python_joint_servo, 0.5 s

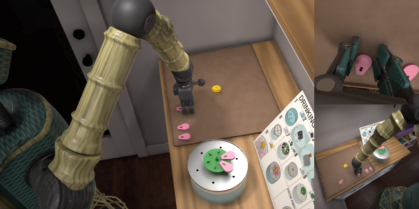R joints 136 -4 17 111 -18 -27 75, 674 -48 24, 0 0 -100, -68 -73 0, 38. Torso joints 628. Base. Camera 90 -832 1142, 33 59 -74, 76 -63 -16
arm.servo_j([2.378, -0.078, 0.291, 1.929, -0.320, -0.473, 1.301])
arm.gripper.move(0.038)
torso.move(0.628)
base.move(0.000, 0.000, 0.000)

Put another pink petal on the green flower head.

arm.servo_j([2.378, -0.079, 0.292, 1.928, -0.319, -0.474, 1.302])
arm.gripper.move(0.000)
